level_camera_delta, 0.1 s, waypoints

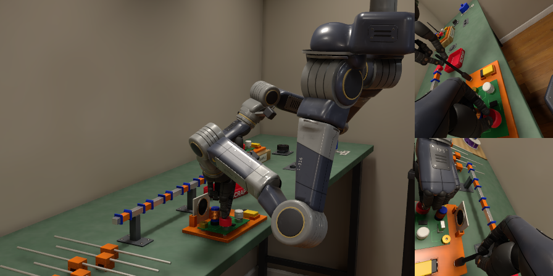R 61 395 1587, 0 100 0, -95 0 -30, 0, tips 14 37 124, 16 55 126, 6 45 70, -9 42 62, -22 40 57. L 50 466 1417, 0 100 1, -30 1 -95, 0, tips 15 -38 124, 16 -55 126, 7 -44 74, -10 -41 66, -22 -39 60. Base. Camera 533, 0 19 98, 100 -1 0

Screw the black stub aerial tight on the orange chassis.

R499500501499500500503t494498500i508502500m500500499r500500499l500500500 L500514500499498500511t501507501i498485503m500500500r500500500l500500500 B500500500
